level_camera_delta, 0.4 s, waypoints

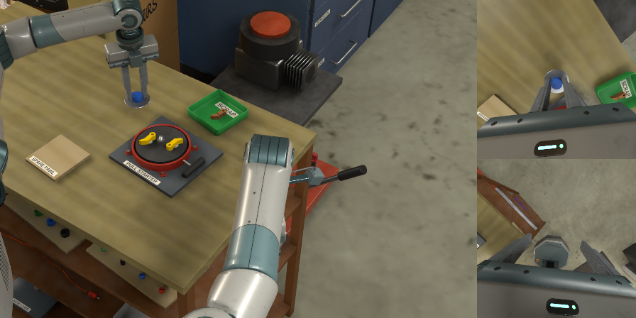R 60 1120 854, 0 100 0, 13 0 -99, 128. L -253 1319 1544, 1 100 1, 94 -1 35, 30. Base. Camera 1382, 1 71 70, 100 -1 0

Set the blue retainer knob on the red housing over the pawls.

R500500500 L546459398500467500470 B500500500
